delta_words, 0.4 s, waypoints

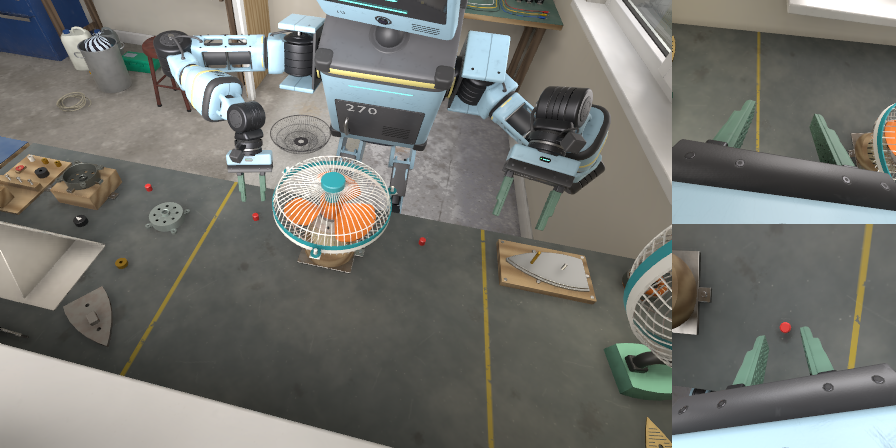R -193 724 710, 3 91 -41, -100 0 -7, 40. L 361 502 459, -30 71 -64, -91 0 42, 68. Base. Camera 797, 3 76 65, 100 -4 0

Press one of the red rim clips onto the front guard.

R right 1 down 55 near 16 tipaway 0 L tipaway 0
